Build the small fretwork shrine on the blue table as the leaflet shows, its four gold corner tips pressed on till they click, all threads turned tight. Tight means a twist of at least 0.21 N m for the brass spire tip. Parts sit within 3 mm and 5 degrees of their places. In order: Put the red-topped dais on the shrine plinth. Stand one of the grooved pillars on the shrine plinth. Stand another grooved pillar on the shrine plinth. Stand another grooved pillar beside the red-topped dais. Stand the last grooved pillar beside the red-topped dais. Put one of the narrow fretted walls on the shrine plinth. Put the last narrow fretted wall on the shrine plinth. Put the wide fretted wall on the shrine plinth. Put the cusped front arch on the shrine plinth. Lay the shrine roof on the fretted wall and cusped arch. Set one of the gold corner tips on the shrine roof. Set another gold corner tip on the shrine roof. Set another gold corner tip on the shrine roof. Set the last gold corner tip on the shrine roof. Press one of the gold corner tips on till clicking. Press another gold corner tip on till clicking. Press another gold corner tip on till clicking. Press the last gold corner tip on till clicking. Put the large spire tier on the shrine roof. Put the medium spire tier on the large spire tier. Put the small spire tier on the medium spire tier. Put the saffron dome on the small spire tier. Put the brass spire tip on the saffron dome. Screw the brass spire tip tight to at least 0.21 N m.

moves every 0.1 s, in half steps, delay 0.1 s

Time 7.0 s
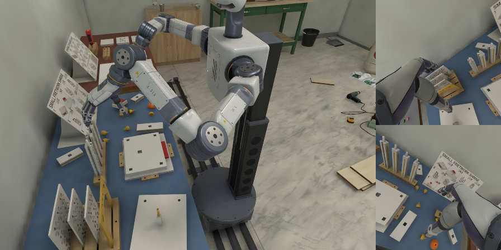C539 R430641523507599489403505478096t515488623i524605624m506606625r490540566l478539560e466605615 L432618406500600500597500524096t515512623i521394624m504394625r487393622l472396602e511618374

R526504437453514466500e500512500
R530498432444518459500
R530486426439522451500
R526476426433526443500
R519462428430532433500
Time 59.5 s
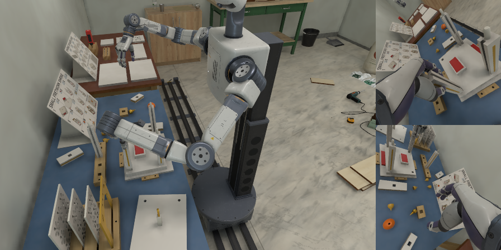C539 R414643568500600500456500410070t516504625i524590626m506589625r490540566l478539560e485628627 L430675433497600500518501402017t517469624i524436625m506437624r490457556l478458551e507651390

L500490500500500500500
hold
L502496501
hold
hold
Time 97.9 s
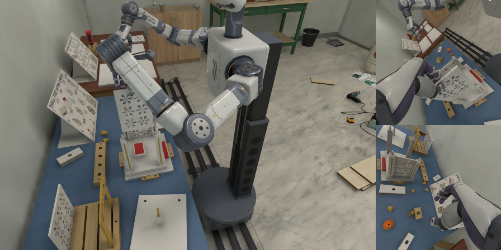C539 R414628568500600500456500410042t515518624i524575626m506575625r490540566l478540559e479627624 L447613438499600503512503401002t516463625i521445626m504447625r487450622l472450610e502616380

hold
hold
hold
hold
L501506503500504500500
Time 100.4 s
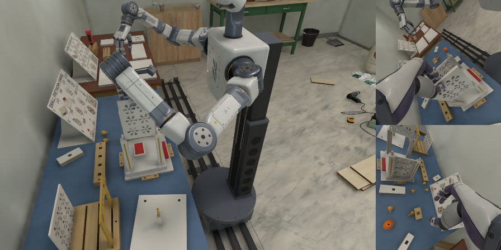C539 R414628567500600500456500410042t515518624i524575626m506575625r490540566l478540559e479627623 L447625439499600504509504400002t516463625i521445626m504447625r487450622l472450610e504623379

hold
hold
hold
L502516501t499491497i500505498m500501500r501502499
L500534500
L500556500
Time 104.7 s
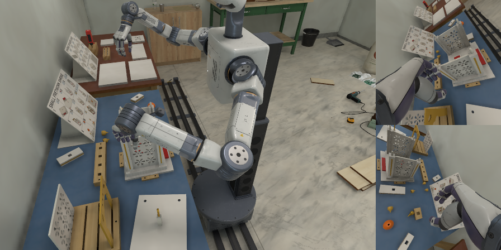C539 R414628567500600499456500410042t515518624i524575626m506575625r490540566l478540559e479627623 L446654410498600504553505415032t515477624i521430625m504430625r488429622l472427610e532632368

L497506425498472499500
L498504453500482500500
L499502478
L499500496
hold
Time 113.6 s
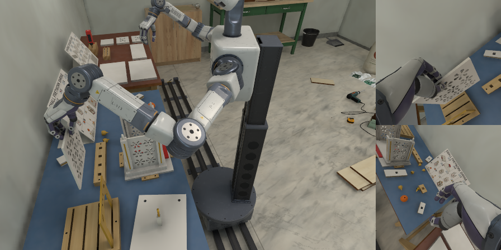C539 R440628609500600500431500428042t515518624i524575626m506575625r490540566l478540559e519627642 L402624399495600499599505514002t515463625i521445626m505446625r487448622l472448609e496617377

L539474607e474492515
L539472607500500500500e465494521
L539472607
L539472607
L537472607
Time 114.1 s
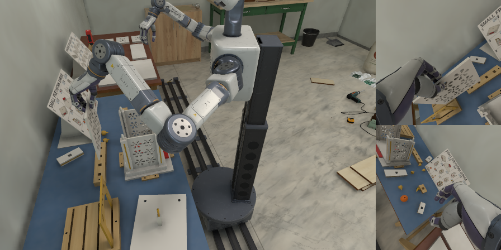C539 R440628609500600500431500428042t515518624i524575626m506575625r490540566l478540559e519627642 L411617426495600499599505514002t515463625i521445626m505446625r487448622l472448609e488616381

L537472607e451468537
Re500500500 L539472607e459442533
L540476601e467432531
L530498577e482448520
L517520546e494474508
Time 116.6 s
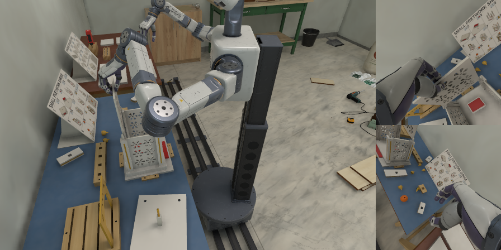C539 R440628609500600500431500428042t515518624i524575626m506575625r490540566l478540559e519627642 L423623459497600501599503514002t516462624i521445626m504446625r487448622l472448609e478607389

hold
hold
L500500500500502500500
L500500500500504500500
hold
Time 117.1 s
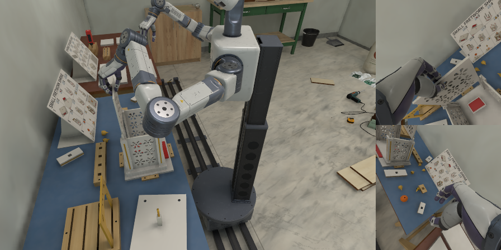C539 R440628609500600500431500428042t515518624i524575626m506575625r490540566l478540559e519627642 L423623458497600501599503511002t516462624i521445626m504446625r487448622l472448609e478607389

hold
L500506500
L500512500
L500516500
L500516500
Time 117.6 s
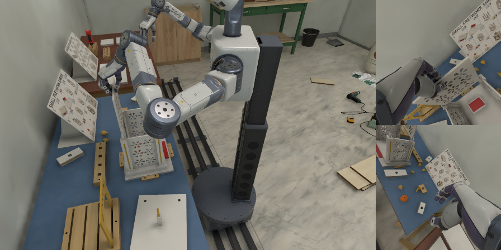C539 R440628609500600500431500428042t515518624i524575626m506575625r490540566l478540559e519627642 L423624458497600501600503509002t516462624i521445626m504446625r487448622l472448609e479608388

L500512500
hold
hold
hold
L500514498
L500532498
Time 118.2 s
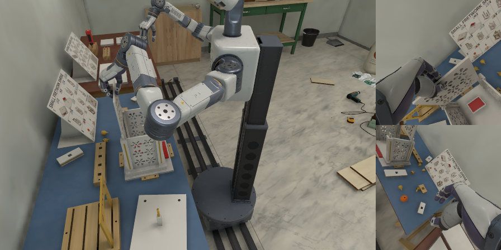C539 R440628609500600500431500428042t515518624i524575626m506575625r490540566l478540559e519627642 L423626458497600502600503509002t516462624i521444626m504446625r487449622l472448609e479609388

L502556500
L502570500
L502580500t500493498i500506498e516528488
L500580500e516524488
L502580500
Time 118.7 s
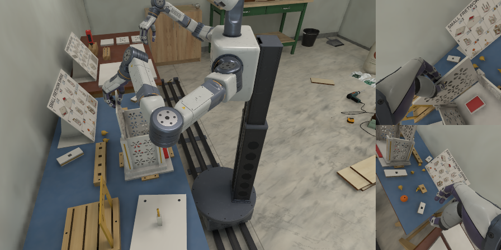C539 R440628609500600500431500428042t515518624i524575626m506575625r490540566l478540559e519627642 L423640458497600501600503509002t516462624i521444626m504446625r487449622l472448609e482615386

L502580500
L502580500
L500582500
L500578500
L502568500
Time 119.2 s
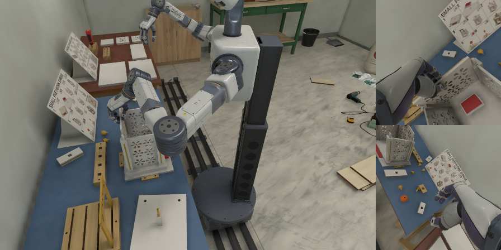C539 R440628609500600500431500428042t515518624i524575626m506575625r490540566l478540559e519627643 L423661458497600502600503509002t515463625i521445626m504446625r487449622l472448609e485623384

L502548500
L500526500
L500510500
hold
hold
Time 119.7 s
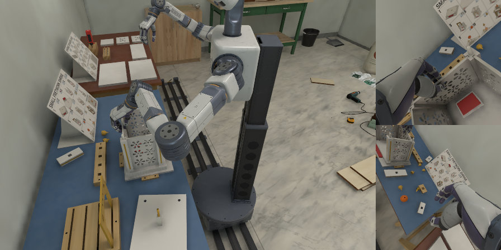C539 R440628609500600500431500428042t515518624i524575626m506575625r490540566l478540559e519627643 L423671458497600502600503509002t515463625i521445626m504446625r487449622l472448609e487627384

hold
Lt500494498i500504498m500501499
Lt500498500i500501500m500501500
Lt500501500i500499500m500499500r500499500l500499500
Lt500503500i500497500m500497500r500496500l500496500
Lt500505500i500495500m500494500l499494500
Lt500510499i500489499m500489500r500486500l500489500
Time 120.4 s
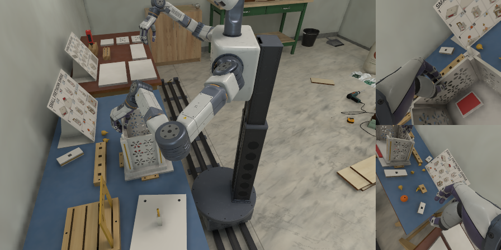C539 R440628609500600500431500428042t515518624i524575626m506575625r490540566l478540559e519627643 L424672458497600502600503509005t515464625i521443626m504445625r487448622l472447609e487627384

Lt500507500i500492500r500489500
Li500495500r500491500l500491501
Ll500494500
Lt500499500i500501500
hold
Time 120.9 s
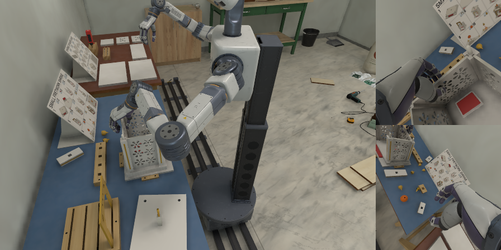C539 R440628609500600500431500428042t515518624i524575626m506575625r490540566l478540559e519627643 L424672458497600502600503509023t515473625i521434625m504435625r487435622l472434609e487627384

hold
L500498500
L500488500
L500474500e496484498
L500456498e496476496
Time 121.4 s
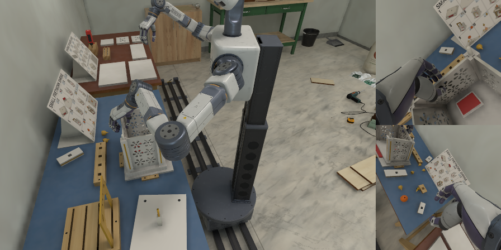C539 R440628609500600500431500428042t515518624i524575626m506575625r490540566l478540559e519627643 L424670458497600502600503509022t515471624i521435625m504434625r487435622l472432609e486627384

L494446498t500505500i500495500m500495500r500495500l501495500
L464454499500510500500
L430474498500520500500
L406496498500524500500r500498500
L400508498500526500500
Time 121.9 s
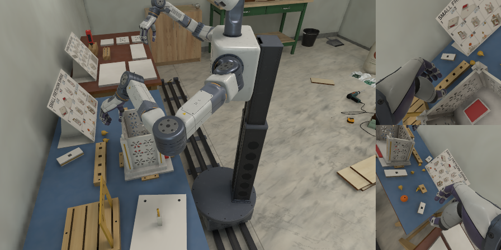C539 R440628609500600500431500428042t515518624i524575626m506575625r490540566l478540559e519627642 L414661458497600502600503501031t515476624i521430625m504430625r487430622l473428609e484622385

L400514498500526502500
L400514498500526502500e467500531
L402514498500526502500
L404512498500526502500
L420512498500522502500
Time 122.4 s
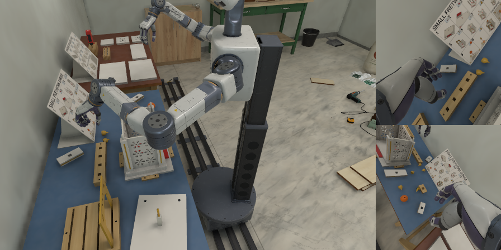C539 R440628609500600500431500428042t515518624i524575626m506575625r490540566l478540559e519627642 L390664457498600502598502478031t515476624i521430625m504430625r487429622l473427609e476623393

L440508499500516502500
L468506499
hold
hold
hold
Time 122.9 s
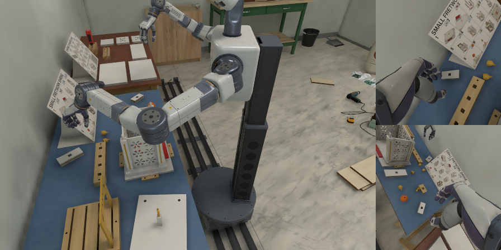C539 R440628609500600500431500428042t515518624i524575626m506575625r490540566l478540559e519627642 L379665457498600502595503469031t515476624i521430625m504430625r487429622l473427609e470624399

hold
B500499503
B501498512
B502496525
B502493538
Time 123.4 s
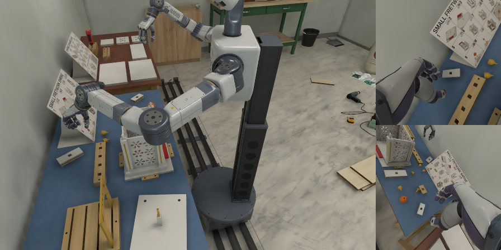C539 R437628607500600499432500426042t515518624i524575626m506575625r490540566l478540559e517627642 L380665453497600502596503472031t515476624i521430625m504430625r487429622l473427609e472624398

B502491550
B503489560
B503487568
B502486572
B502485576
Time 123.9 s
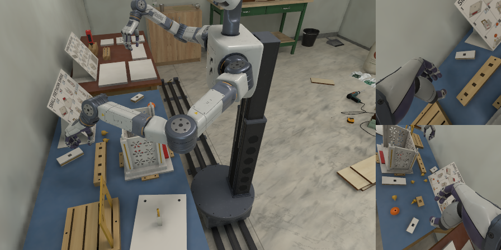C539 R417628585500600500450500414042t515518624i524575626m506575625r490540566l478540559e490627637 L394665422497600501600503492031t515476624i521430625m504430625r487429622l473427609e493624389

B501485575
B500486573
B499487568
B498488562
B499490553
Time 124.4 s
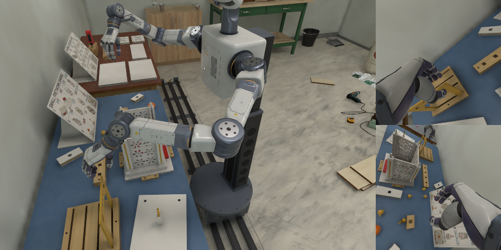C539 R401628552500600500475500403042t515518624i524575626m506575625r490540566l478540559e456627621 L422665389497600501598503520031t515476624i521430625m504430625r487429622l473427609e527624384

B499492542
B498495529
B499497517
hold
hold
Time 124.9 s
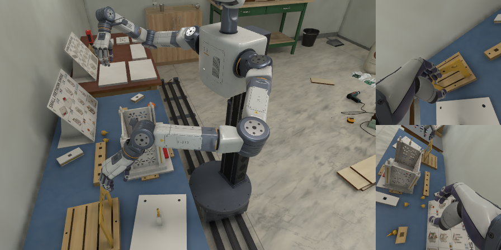C539 R397628537500600500487500401042t515518624i524575626m506575625r490540566l478540559e442627610 L438665378496600500595503531031t515476624i521430625m504430625r487429622l473427609e545624385

hold
hold
hold
L473500477500510500500
L442502453500520500500
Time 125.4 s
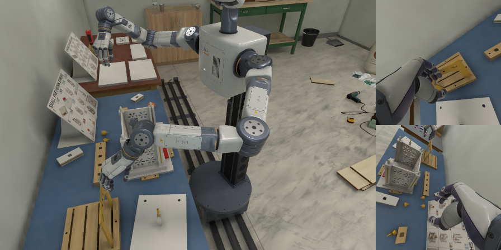C539 R397628537500600500486500401042t515518624i524575626m506575625r490540566l478540559e442627611 L438665378497600500595503531031t515476624i521430625m504430625r487429622l473427609e545624385

L425502440500524500500
L428504445497522500500
L454502465497516500500
hold
hold
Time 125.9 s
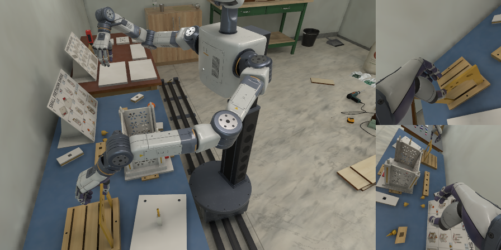C539 R397628537500600500486500401042t515518624i524575626m506575625r490540566l478540559e442627610 L423666366497600500599503514031t515476624i521430625m504430625r487429622l473427609e527623393

hold
hold
L498502499
L499504502t500495500i500505500m500504500r500505500l500505500
L499514504
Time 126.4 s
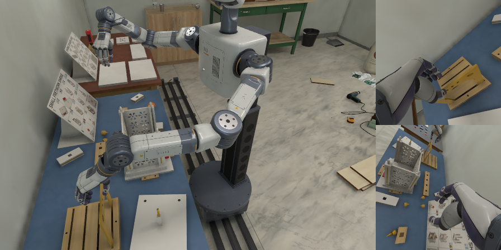C539 R397628537500600500486500401042t515518624i524575626m506575625r490540566l478540559e442627610 L423666366497600500599503514031t515476624i521430625m504430625r487429622l473427609e526623393

L498528509m500504500r500505500
L496548509i500501500m500500501
L494558511t500494498i500503499m500501500r500505500l500505500
L497552508t500496500i500505500m500510500r500505500l500504500
L499536502i500504500m500505500r500505500l500504500
